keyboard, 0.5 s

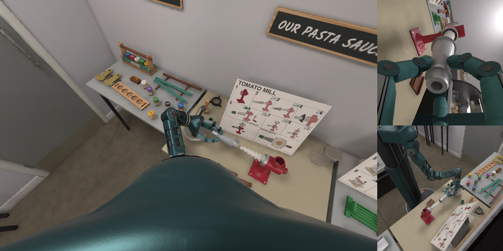R 140 591 295, 89 12 -44, -24 -70 -68, 22, tips 0 -19 151, 17 10 152, -17 10 152. Base. Camera 721, 0 86 51, 100 0 0

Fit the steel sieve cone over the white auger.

> d43 s27 k1 e1 l2 x2
